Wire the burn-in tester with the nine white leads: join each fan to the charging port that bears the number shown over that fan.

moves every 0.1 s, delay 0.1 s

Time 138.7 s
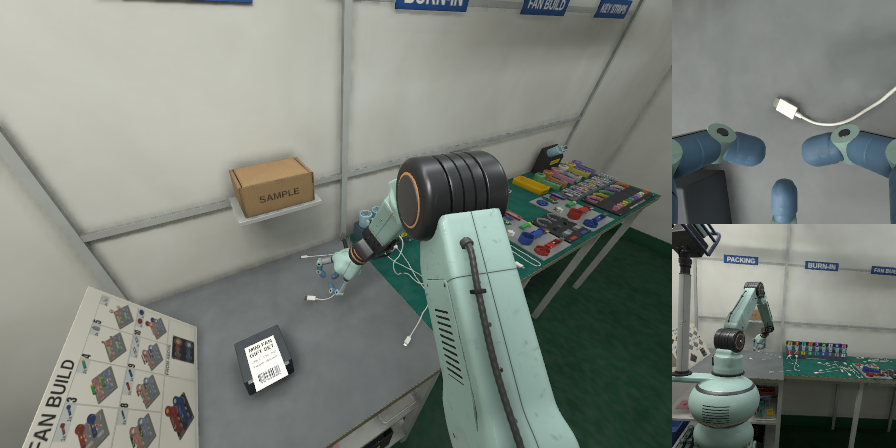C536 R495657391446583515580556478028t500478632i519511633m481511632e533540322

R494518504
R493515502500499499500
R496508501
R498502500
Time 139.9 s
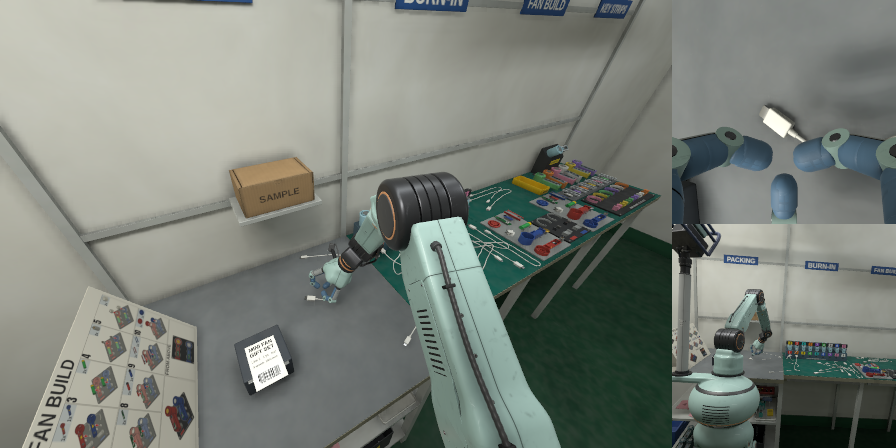C536 R488671393448585508584552486014t500484631i512507630m487507630e529551330

R488523500500497500500t500498502i504502503m496502503
R492520500500498501500
R495515500i505503503
R497509500
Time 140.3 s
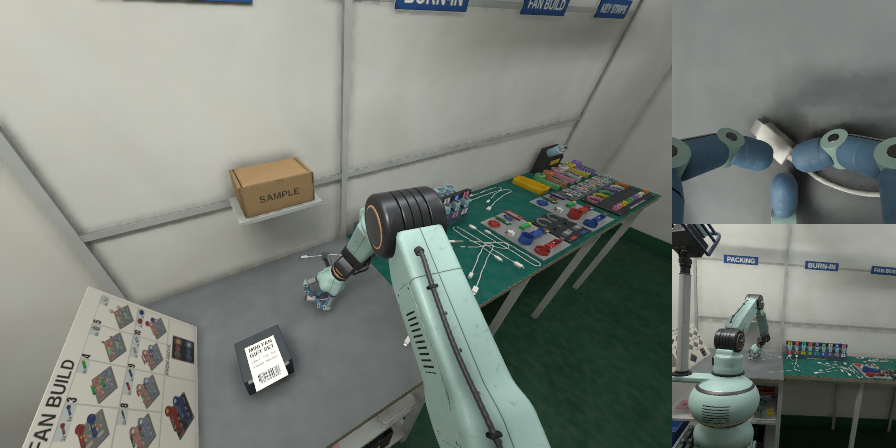C536 R483681393447585506584553489017t500483632i514508632m486508632e525559335

R499504500
R499504500i502502501
hold
Ri503503502
Rm499502502
R499502500i503503503
R499501500t500505500i498500502m503500501
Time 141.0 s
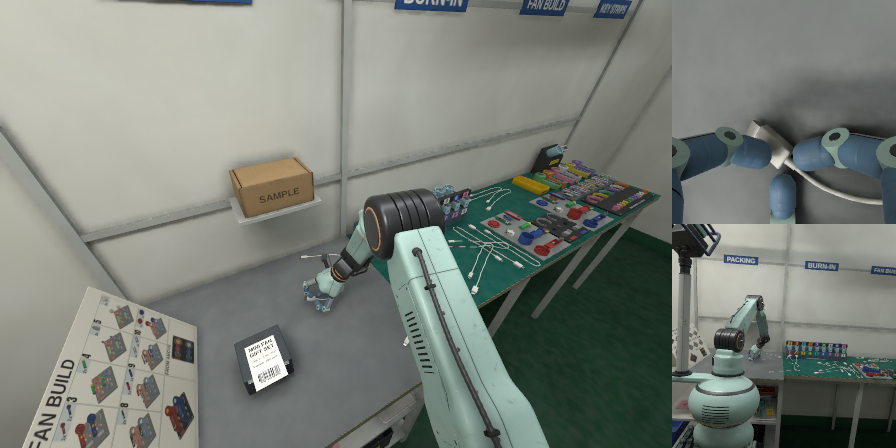C536 R483682393448585506584553490018t500482632i514507631m485508632e525560336

Ri497499501m504499501
Rt500505500i496498500m504498500
Rt500504500i495498500m504498500
Rt500504500i495498500m505498500
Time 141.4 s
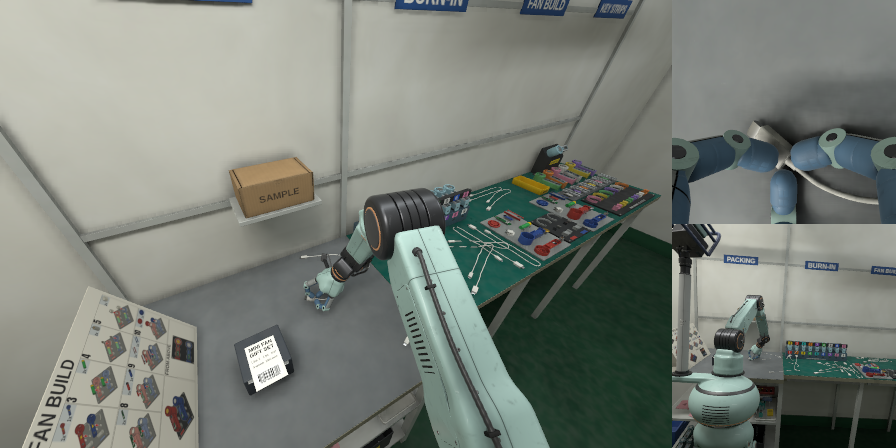C536 R483682393448585506584553490011t500487632i512506633m488507633e525560335

R499501500t500504500i495498500m504498500
Rt500504500i495498500m505498500
Rt500501499i497499498m503499498
Rt500504498i494497496m507497496
Ri493496495m507496495
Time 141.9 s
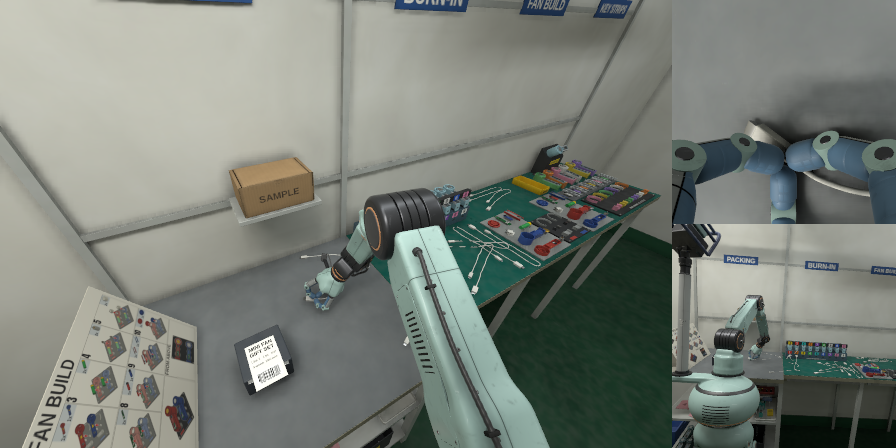C536 R483681393447585506584553490005t500491633i509505634m490505634e525560335

Rt500504498i493496495m508496495
Rt500503498i493497495
Rt500504498i493496495m507496495
R499499500i492496494m508496494
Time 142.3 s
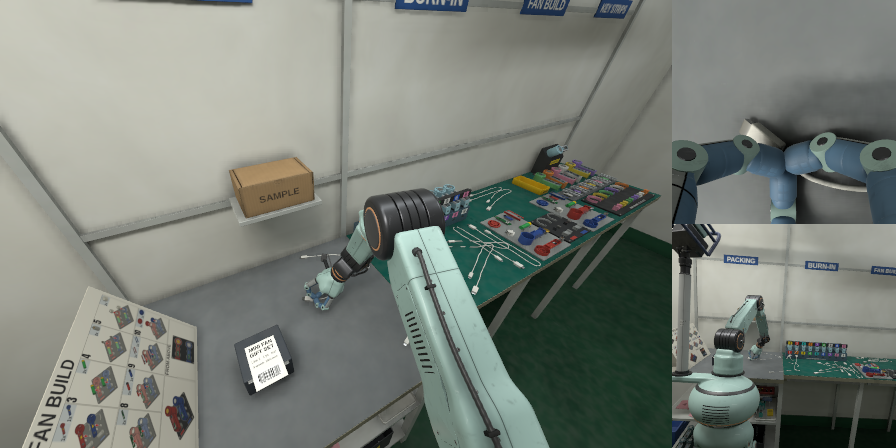C536 R483682393447585506584553489000t500493631i508504633m492504632e525560335

R500498500i493497495m507497495
R504496500
R508494499
R510489499
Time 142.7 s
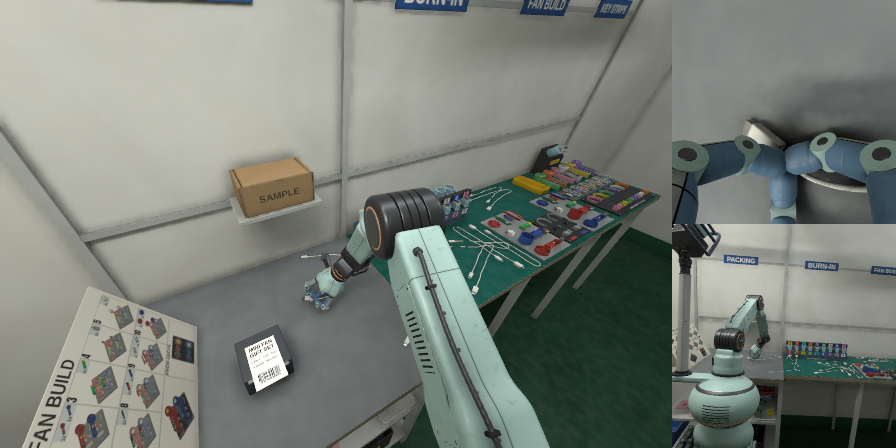C536 R483681393447585506584553489000t500494631i508504633m492504632e526559335

R511484499i493496495
R509483499
R506487499
R503493499
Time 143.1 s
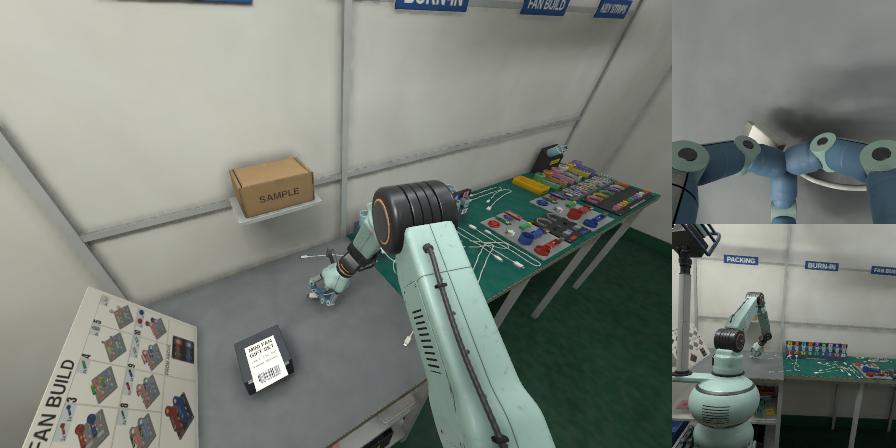C536 R487675392447585506584553489000t500494631i508504633m492504632e528554333

hold
hold
hold
R501492501
R505483502500501500500
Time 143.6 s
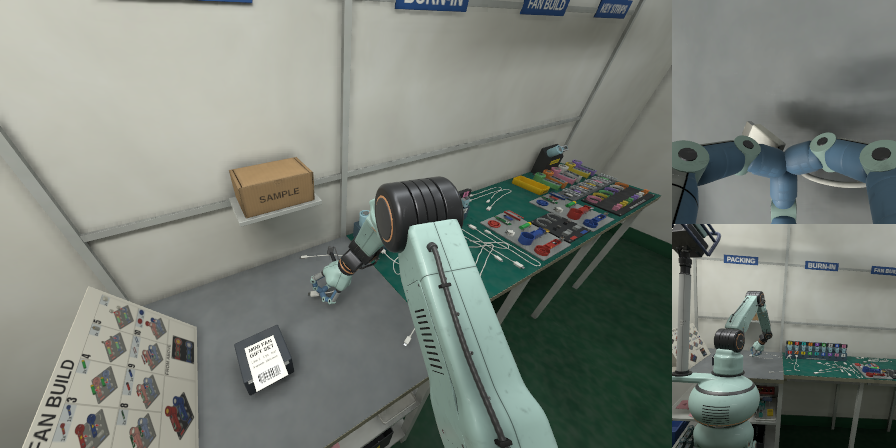C536 R488673392447585506584553489000t500494631i508504633m492504632e529553332

R514476503500503500500
R525473505500506500500
R536472507500508501500
R544473507500510501500
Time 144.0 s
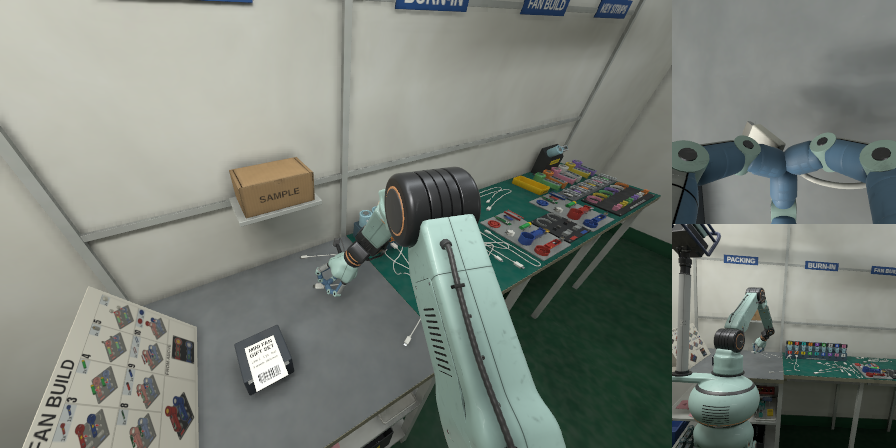C536 R494664394448585509583553485000t500494631i508504633m492504632e532547328

R549474506500512501500
R551476503500512501500
R552478501500512501500
R552479499500513501500m507496495
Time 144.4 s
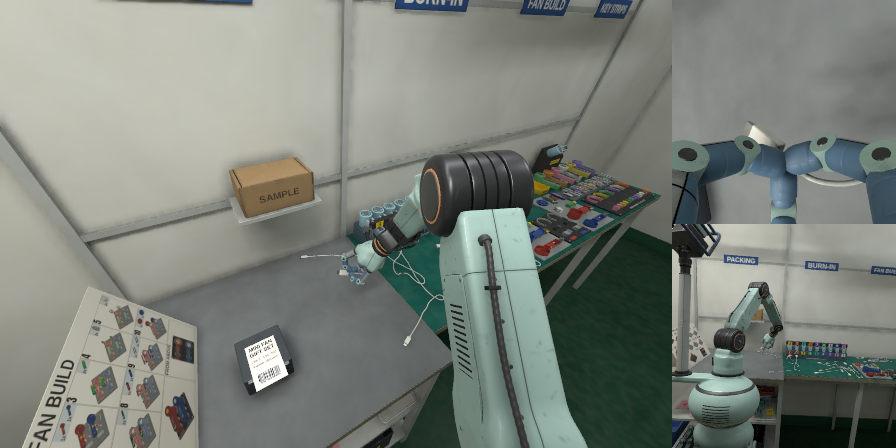C536 R515652396448584518579555472000t500494631i508504633m492504632e542539322

R552479497501513502500
R550479495501513502500i492496495
R550479492501513501500i492496494
R550478489501513501500t500504498m508496494
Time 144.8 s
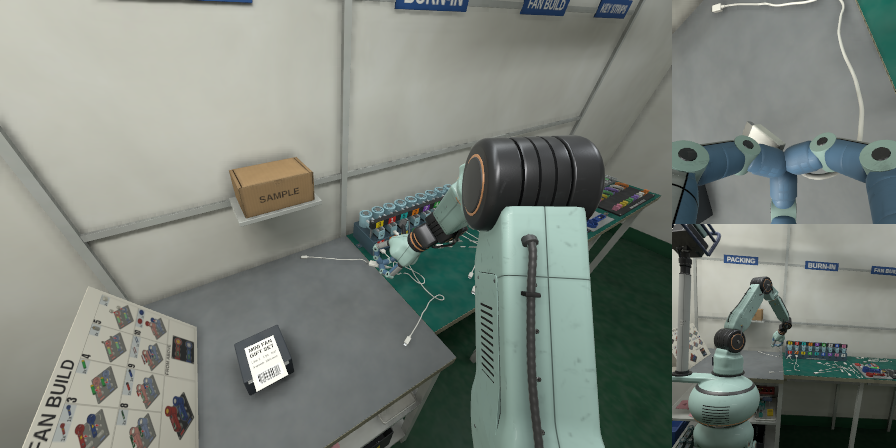C536 R537643395450582529570558458000t500494631i507504633m492504633e551532315

R550478487501513501500t500505497i491495493m509495493
R549478485502513501500i490495493
R548478483502513501500
R548478482502514501500
